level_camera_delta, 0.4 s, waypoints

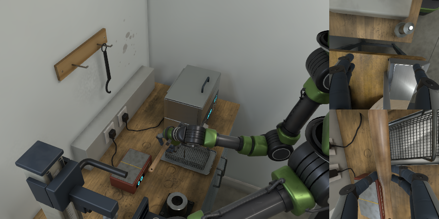R 6 1042 929, -25 91 33, 84 38 -39, 23, tips 0 -20 144, 12 21 146, -12 20 146. L -233 962 167, 0 100 0, 92 0 -40, 126, tips 0 75 145, 12 -74 147, -12 -74 147. Camera 1166, 0 66 75, 100 0 0

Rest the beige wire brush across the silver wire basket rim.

R527524543485511466485t500525489i500478491m500479491 L500500500500500500500
